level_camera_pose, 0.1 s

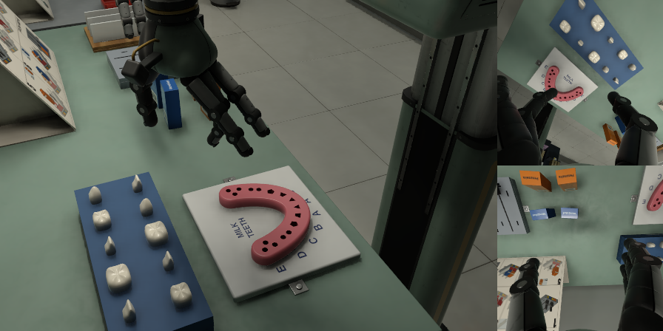R -213 329 877, 0 100 0, 44 0 -90, 126, tips 0 -75 145, 23 74 147, 0 74 147, -23 74 147. L -83 352 539, 1 100 0, -89 0 46, 80, tips 0 54 145, 23 -102 129, 0 -44 147, -23 -102 129. Base. Camera 599, 0 61 79, 100 0 0
R447582469500600500544500410126t500500500i500500500m500500500r500500500 L479588385501600500411500546080t500500500i500500500m500500500r500500500 B500500500

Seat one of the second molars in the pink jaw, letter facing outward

R447582469500600500543500410126 L475593384501600501405500530066t500491500m500505500
